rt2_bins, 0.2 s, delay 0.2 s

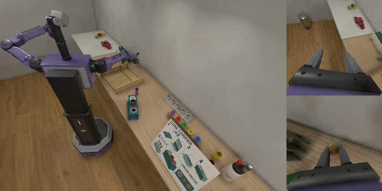R 674 -604 60, 54 -33 -77, -52 -85 0, 31. L 523 227 436, 69 5 -72, 7 -100 0, 70. Base. Camera -938 -479 1065, 69 -11 -71, -8 -99 7

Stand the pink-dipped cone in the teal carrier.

0 128 128 142 128 128 128 176 128 128 128 128 128 128 66 128 128 128
